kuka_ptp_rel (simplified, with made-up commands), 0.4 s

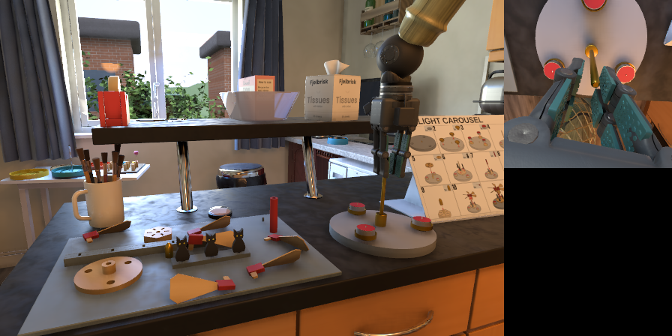R joints 170 31 -39 119 150 36 36, 454 -639 167, 0 0 -100, -84 -55 0, 21. Torso joints 710. Base. Camera 390 101 311, 47 -86 -21, -88 -48 0

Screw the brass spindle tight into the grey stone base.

PTP_REL {A1 0.12, A2 -0.30, A3 -1.46, A4 0.00, A5 1.35, A6 -0.80, A7 -44.22}
